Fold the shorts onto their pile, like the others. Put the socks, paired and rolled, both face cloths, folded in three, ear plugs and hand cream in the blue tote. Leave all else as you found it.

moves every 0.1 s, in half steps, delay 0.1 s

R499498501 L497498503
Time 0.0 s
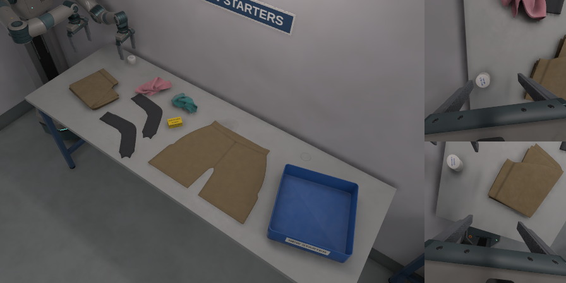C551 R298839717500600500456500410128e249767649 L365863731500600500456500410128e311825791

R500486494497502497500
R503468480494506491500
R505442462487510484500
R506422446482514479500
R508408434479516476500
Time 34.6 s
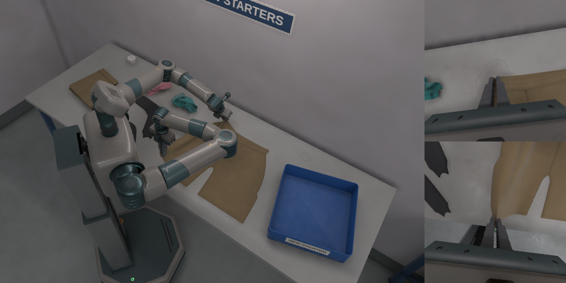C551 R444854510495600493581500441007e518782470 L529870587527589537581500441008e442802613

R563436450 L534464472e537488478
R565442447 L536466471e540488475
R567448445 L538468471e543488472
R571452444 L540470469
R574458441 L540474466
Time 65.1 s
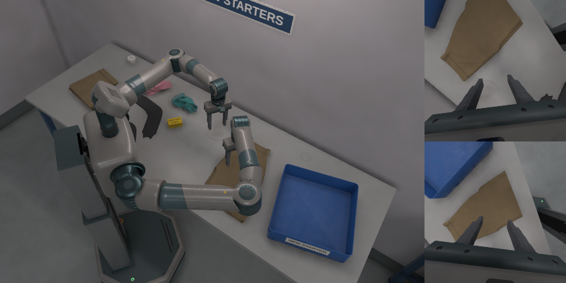C551 R534832482500600500406500465070e534769397 L513831538500600499406500465070e458777603

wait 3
R499500499 L499500496
hold
hold
R499498499 L499498499
hold
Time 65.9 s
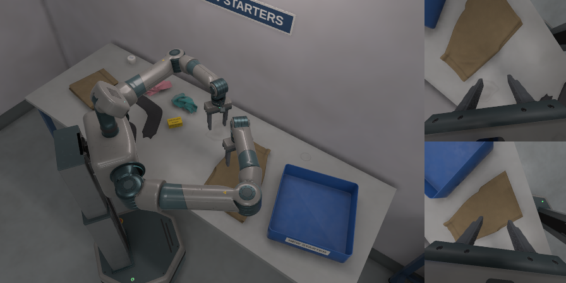C551 R534832482500600500406500465070e534769397 L513832538500600499406500465070e459777603

hold
B500498502
B500491507
B501482515
B502472523
B503462530
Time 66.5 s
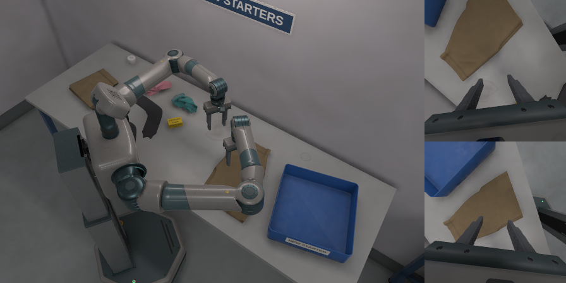C551 R535832482500600500407500462070e537769397 L512832538500600499407500462070e457777601

B503453537
B504446543
B505441548
B506436552
B506432555
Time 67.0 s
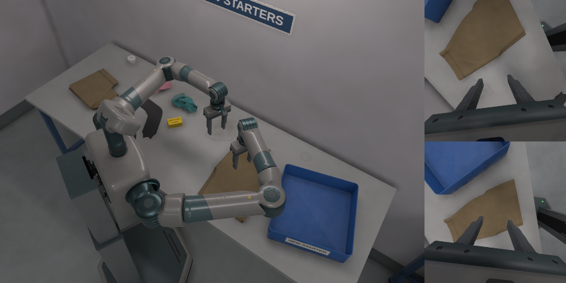C551 R542832479500600500414500449070e555769395 L512831530500600499414500449070e448777586

B507430557
B507429558
B507430557
B506432556
B506435553
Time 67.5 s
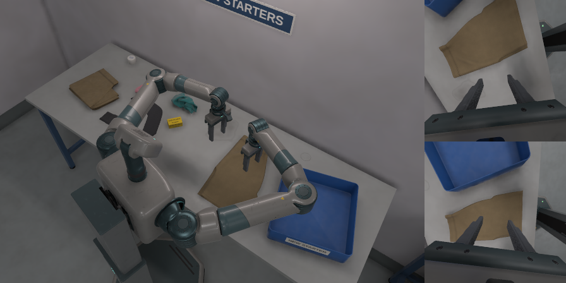C551 R553832477500600500426500432070e583769399 L513832521500600499426500432070e439777563

B505440549
B505446544
B504454538
B503462531
B502471523
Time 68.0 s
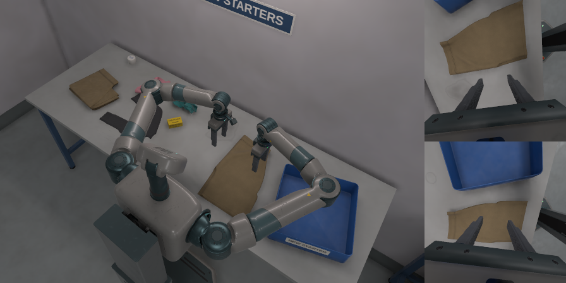C551 R562832478500600500439500421070e605769406 L515832515500600500438500421070e435777543

B501480516
B500490508
hold
hold
hold
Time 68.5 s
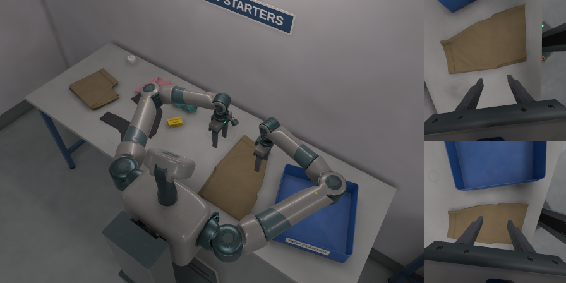C551 R564832478500600500442500419070e611769408 L515832513500600500442500419070e434777537

hold
hold
hold
hold
hold
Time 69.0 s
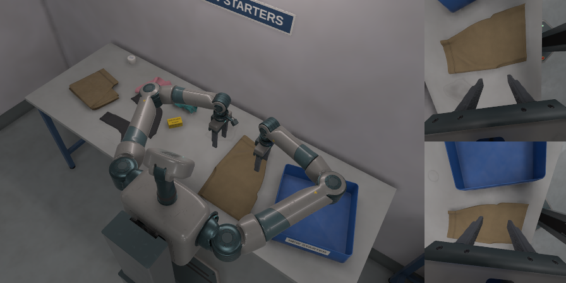C551 R564832478500600500442500419070e611769408 L515832513500600499442500419070e434777537

R497520500 L500520497
R497546500 L501546496
R496576499 L504578496
R497596500 L506598494
R496610499 L507610493
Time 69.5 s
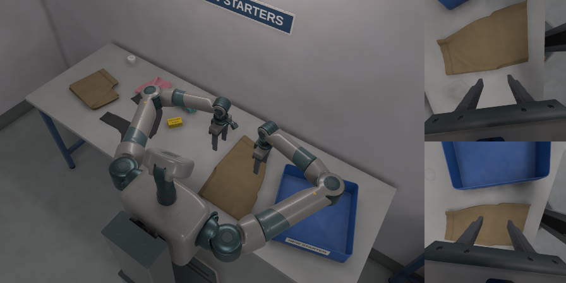C551 R564840479500600500442500419070e611772409 L516840513500600499442500419070e434781537

R494614500 L507614493
R494614500 L507616493
R494614500500502500500 L507616493501502499500e509562492
R494616500 L507616493
R494616500e491564506 L507616493
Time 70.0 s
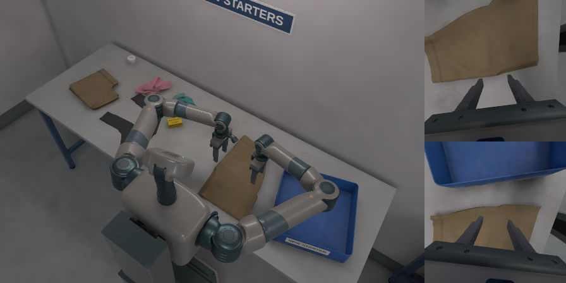C551 R563863479500600499441499419070e611786410 L517863512500600499441500419070e435794536

R494616500e490564504 L507616493
R494612500e487562507 L507614493
R494594500 L506596494
R497572500 L504574496
R499542499503502500500 L503542497
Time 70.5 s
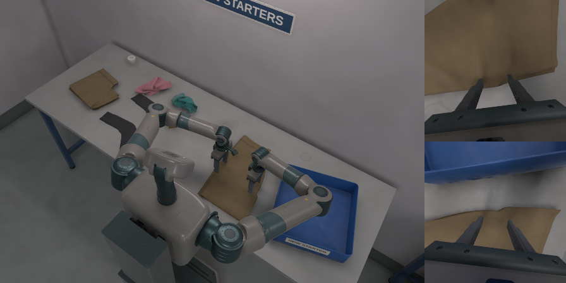C551 R562886479500600499441499419070e609799411 L519886511500600499441500419070e437807533

hold
hold
hold
hold
R499500499 L499500499
R499502499 L499502499
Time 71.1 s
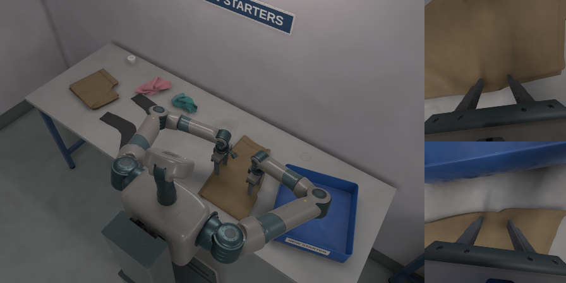C551 R562890479500600500440500420070e608802411 L519890511500600500441500419070e438810532

R499506499 L499506499
R499508499 L499506499
R499508499 L499508499
R499508499 L499508499
R499508499 L497508497
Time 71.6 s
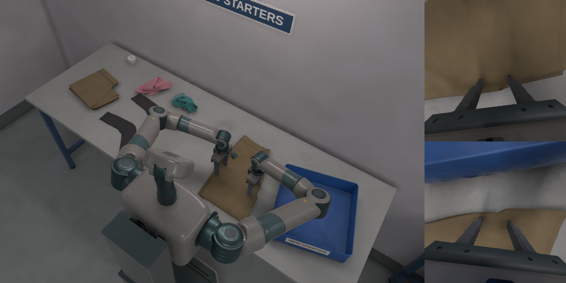C551 R562891480500600500440500420070e608803411 L519891511500600500441500419070e438811532

R499508499 L499506496
R499508499 L500506497
R499508499 L499504499
L499504499
hold
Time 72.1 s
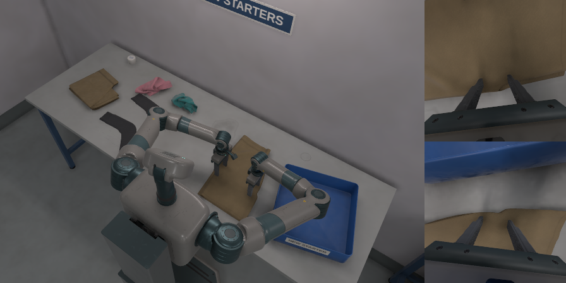C551 R562892480500600500440500420070e608804411 L519892511501600500441501419070e438811532

hold
R499506499500500500493 L499504499500500500494
hold
hold
hold
R499504499500500500494 L497504497499500501493
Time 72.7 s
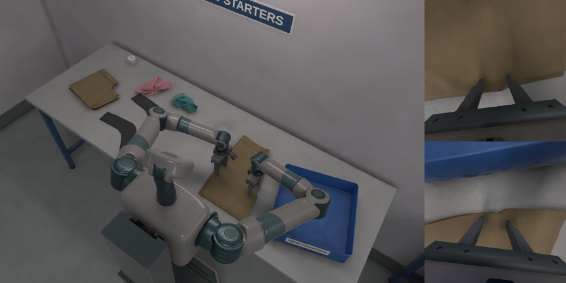C551 R562892480500600500440500420063e608804411 L519892511501600500441501419064e438811532

hold
hold
hold
R500506497500500500493 L497504497500500500493
hold
hold
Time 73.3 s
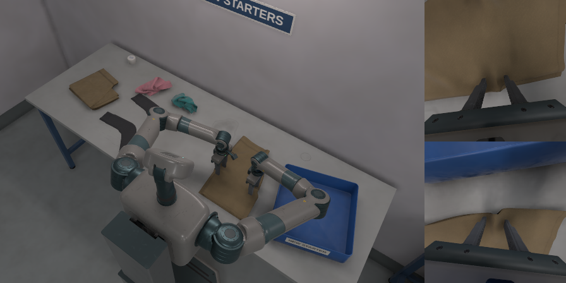C551 R562892480500600500440500420051e608804411 L519892511501600500441501419051e438811532

R499504496 L499506499
R499504496500500500493 L499506499499500501493
L499504499
R499506499
hold
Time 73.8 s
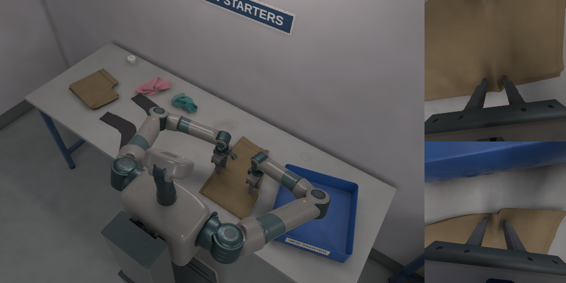C551 R562892480500600500440500420044e608804411 L519892511501600500441500419044e438811532

R499506499499500499493 L497506497500500500493
hold
R500506497 L497504497
hold
R500506497500500500493 L497506497499500501493
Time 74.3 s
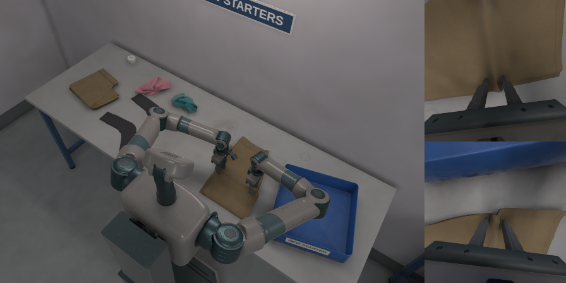C551 R562892480500600500440500420038e608804411 L519892511501600500441501419038e438811532

hold
L499504499
hold
R500504497500500500493 L497506500500500500493
hold
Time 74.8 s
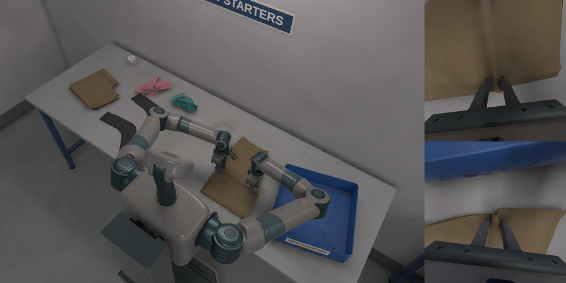C551 R562892480500600500440500420032e608804411 L520892511500600500441500419032e438811532

R500506497 L496506499
hold
R500506497500500500493 L497506497500500500492
hold
L496506499
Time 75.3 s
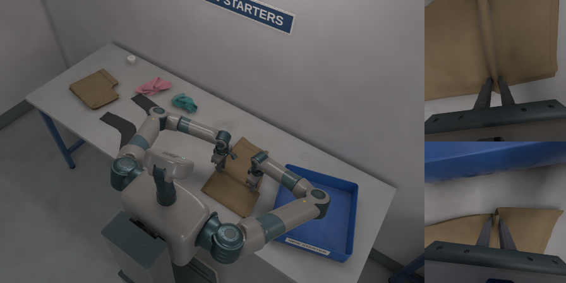C551 R562892480500600501440500420020e608804411 L520892511501600500441501419020e438811532

hold
R500506497499500499492 L496506499500500503492
hold
L497506500
hold
R500506497500500500493 L497504500500500500493
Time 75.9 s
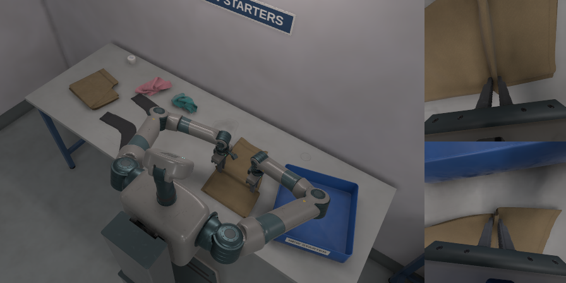C551 R562892480500600500440500420015e608804411 L520892511500600500441500420015e438811532

hold
L496506499
hold
R500506497500500500495 L496506499499500501495
hold
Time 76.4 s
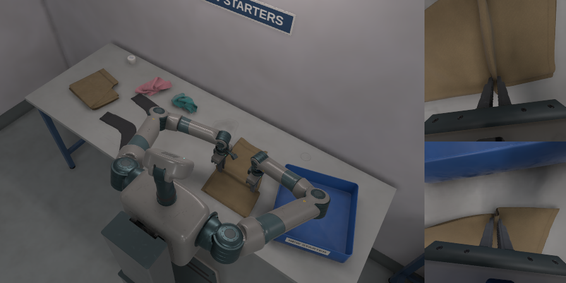C551 R562892480500600500440500420010e608804411 L520892511501600500441501420011e438811532

hold
hold
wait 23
R500492497 L497492500
R500478497 L497478500
R500458497 L497460500
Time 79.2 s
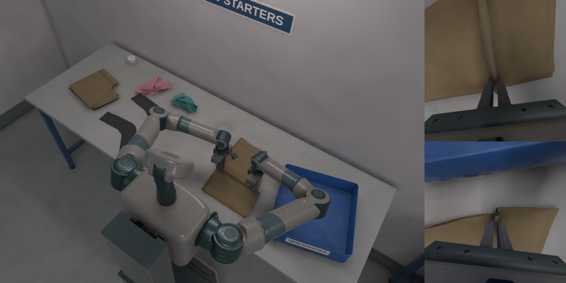C551 R562892480500600500440500420009e608803411 L519891511500600500441500420010e438811532

R499442499 L497444497
R499432499 L497432497
R499428499 L497428497
R497428497 L499430499
R499432499 L499434499
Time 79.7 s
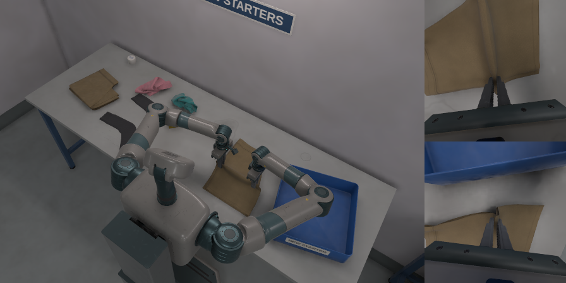C551 R562880480500600500440500420009e609798411 L519880511500600500441500419009e437806534

R500442497 L499442499
R499454499 L499456499
L499472499
R499486499
hold
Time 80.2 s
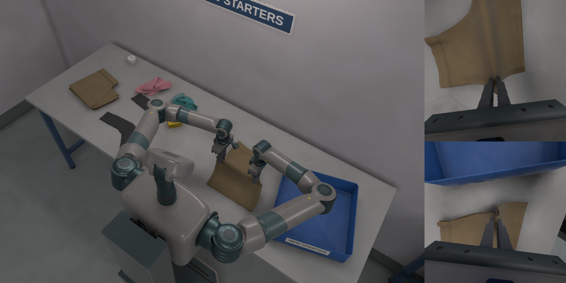C551 R562871479500600500440500420009e610792410 L519871511500600500441500419009e438801535

hold
hold
R500480497 L499480499
R500458497 L499458499
R500432497 L499432499e503458506
R497416497 L497416497
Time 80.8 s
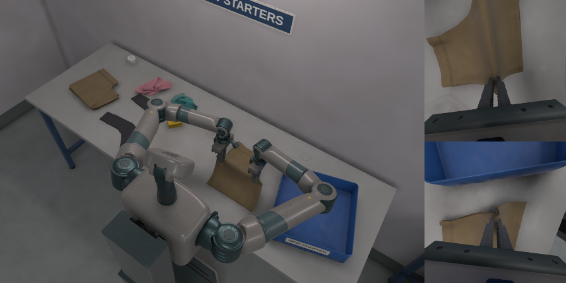C551 R562868480500600500440500420009e611790410 L519868511500600500441500419009e438799535

R497406497 L497406497
R497402497 L497402497
R500400497e499438501 L499400499
R500400497e497440503 L497400497
R500400497e497440500 L497400497
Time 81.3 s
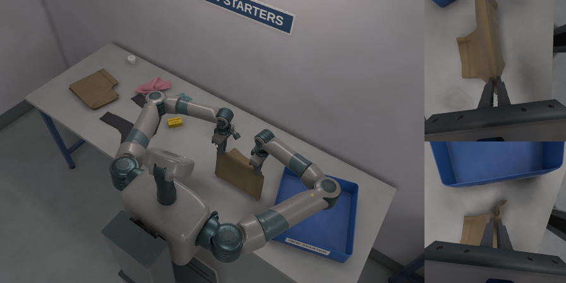C551 R562850480500600500440500420009e611780410 L519850511500600500441500419009e438788536

R497400497 L497400497
R497400497 L497402497
R497400497 L499400499
R497400497 L499400499e509430494
R499404496 L497402497e503412492
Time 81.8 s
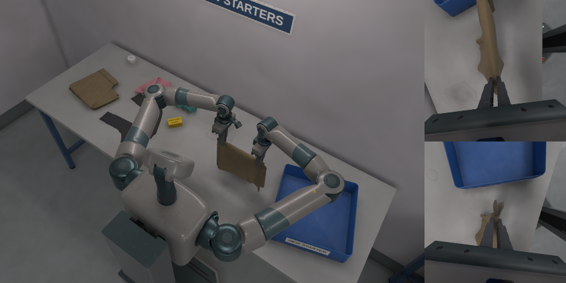C551 R562830480500600500440500420009e610768410 L519830511500600500441500419009e439777536

R499416499 L497416497e500422492
R500436497 L497434497e503442492
R499460499 L497460497e501472496
R499480499
hold
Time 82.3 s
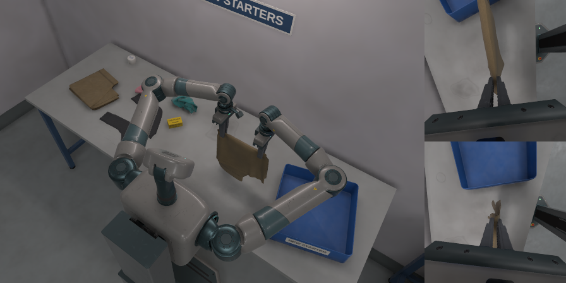C551 R562815479500600500440500420009e609760410 L519815510500600500441500420009e439763535

hold
hold
hold
hold
hold
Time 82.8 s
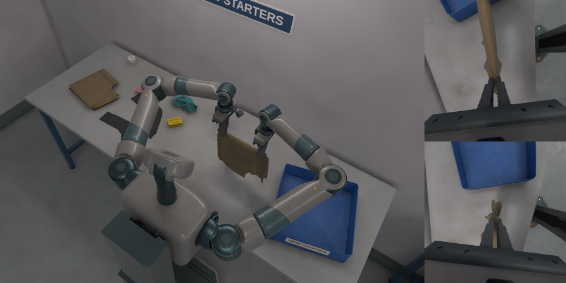C551 R562814479500600500440500420009e609759410 L519814511500600500441500420009e439763535

hold
B500503500
B500507499
B499511499
B498515499
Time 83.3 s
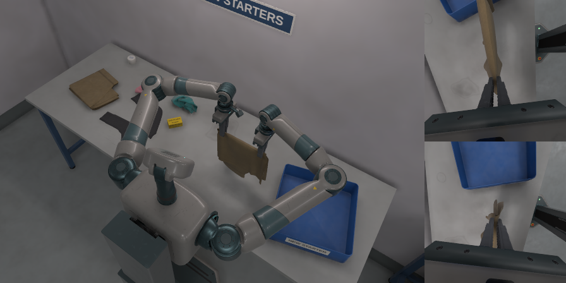C551 R561814480499600500440500420009e608759410 L519814511500600500441500420009e438763535

B498519499
L494498500501500499500 B499523498
B498527498
B498532498
L496498499 B497536497
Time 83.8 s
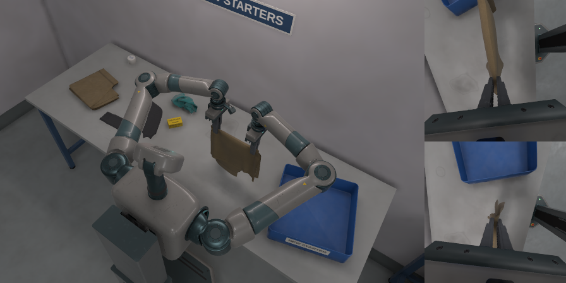C551 R552814485500600500440500420009e599759415 L510814516500600500440500420009e430763541

B497539497
B497542497
B497546497
B496550496
B496553496
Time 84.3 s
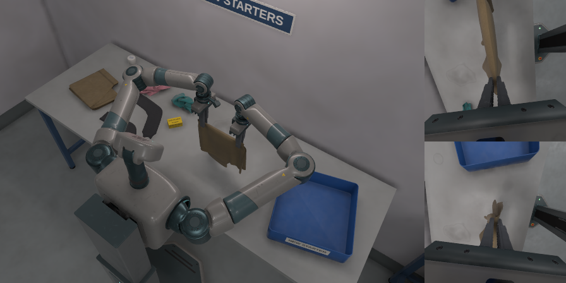C551 R536814495500600500439500421009e581759425 L494814527500600500439500420009e414763552

L494496500 B496555496
R496496499 B496558496
B496561495
B496564495
B495567495
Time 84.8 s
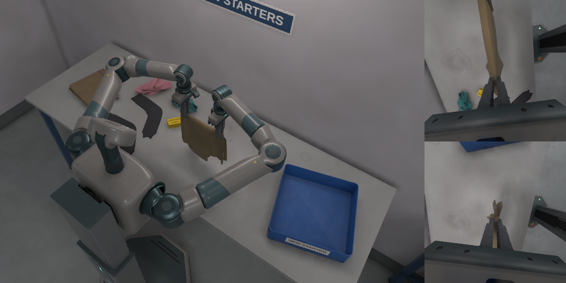C551 R512814509500600500438500422009e557759438 L471814542500600500438500421009e391763569

B495569495
B495571494
B495572495
B494574495
B495575494
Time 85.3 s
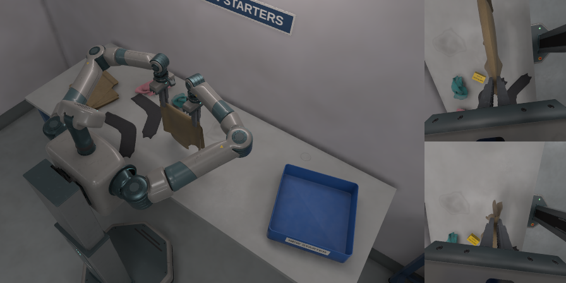C551 R483814528500600500436500423009e527759456 L442814561500600500437500423009e364763589

B495576494
B495577494
B494578494
B494578494
B494578494
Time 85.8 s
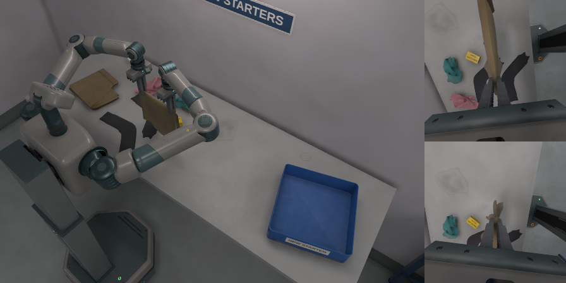C551 R452814549500600500435500424009e494759476 L412814583500600500435500424009e334763613

B495578494
B495578494
B494578495
B494577494
B495576494
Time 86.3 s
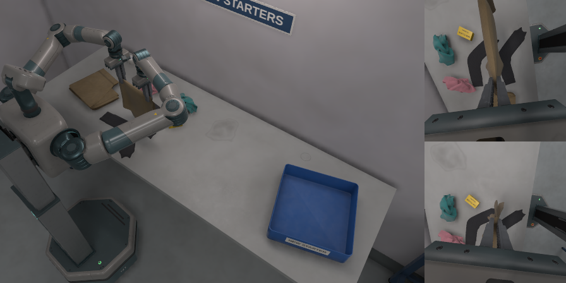C551 R421814571500600500433500426009e461759497 L382814606500600500433500425009e304763637

B495575494
B495573495
B495571495
B495570495
B495568495
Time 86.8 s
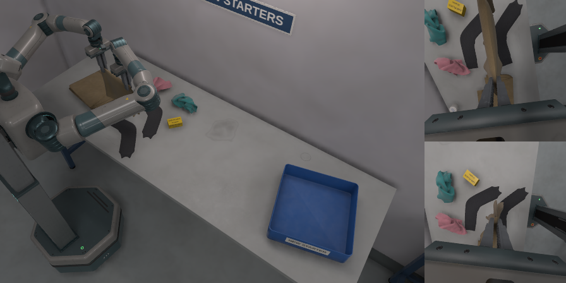C551 R391814592500600500432500427009e430759517 L353814628500600500432500427009e276763661

B495566495
B495563495
B496561495
B496558496
B496555496
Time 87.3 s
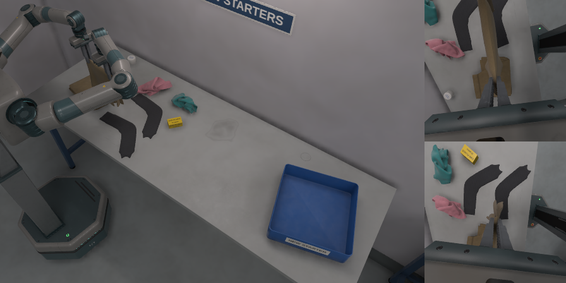C551 R366814611500600500430500428009e403759536 L328814648500600500430500428009e252763683

B496551496
B497548496
B497545497
B497541497
B497538497
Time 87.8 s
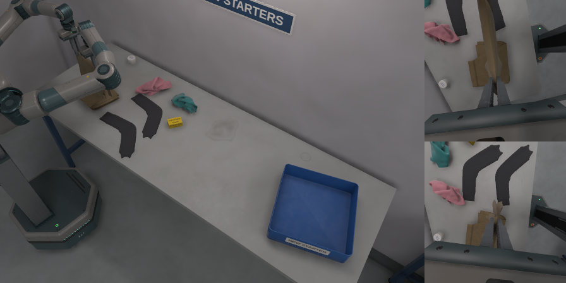C551 R346814627500600500429500429009e383759551 L309814664500600500430500429009e234763700

B497534497
B498530498
B498526498
B498522498
B498518498
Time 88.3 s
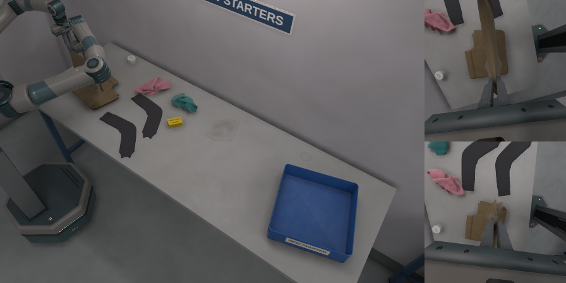C551 R334814637500600500429500430009e370759561 L297814675501600500429500430009e222763711

B499514499
B500510500
hold
hold
hold
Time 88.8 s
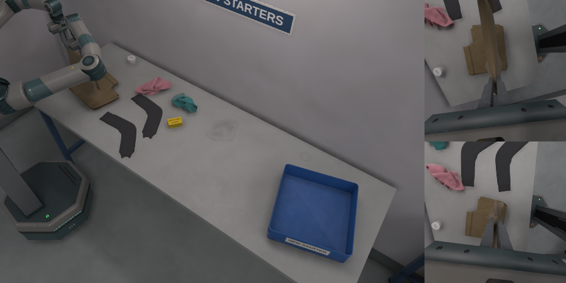C551 R329814641500600500428500430009e365759565 L292814679501600500429500430009e217763715

hold
hold
hold
hold
hold
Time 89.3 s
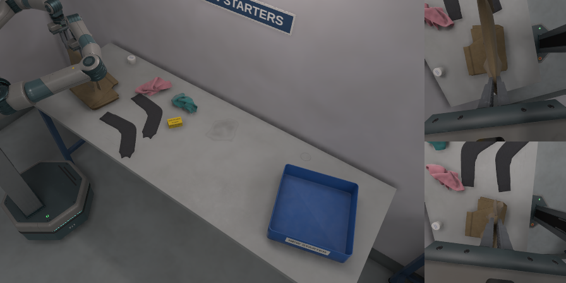C551 R329814641500600500428500430009e365759564 L292814678500600500429500430009e217763715

hold
hold
hold
hold
hold
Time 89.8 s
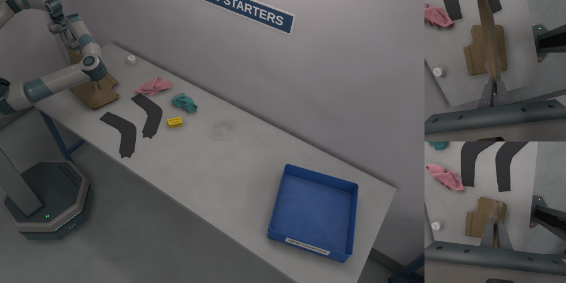C551 R329814641500600500428500430009e365759564 L292814678500600500429500430009e217763715

hold
hold
hold
hold
hold
